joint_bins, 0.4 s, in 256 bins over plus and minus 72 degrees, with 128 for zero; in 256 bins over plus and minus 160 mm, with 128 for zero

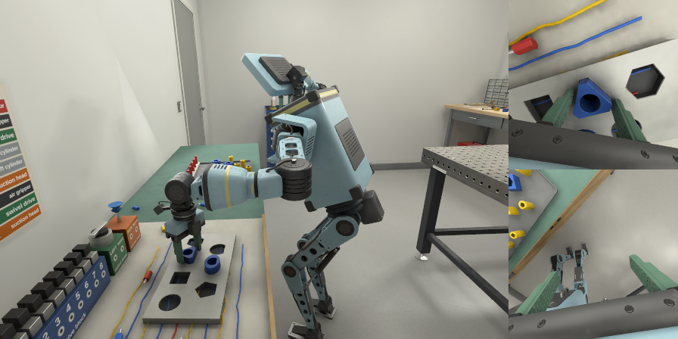R joints 160 66 -86 123 -48 114 -113, 307 -303 331, 0 0 -100, 0 -100 0, 110. L joints 126 123 -100 97 -96 88 -28, 177 708 34, 0 1 -100, -5 -100 -1, 61. Torso joints 400. Base. Camera -347 1202 528, 48 -81 -33, -87 -49 -4

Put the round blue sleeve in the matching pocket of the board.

129 128 128 127 128 128 128 255 125 128 140 132 131 137 131 149 126 128 128 128
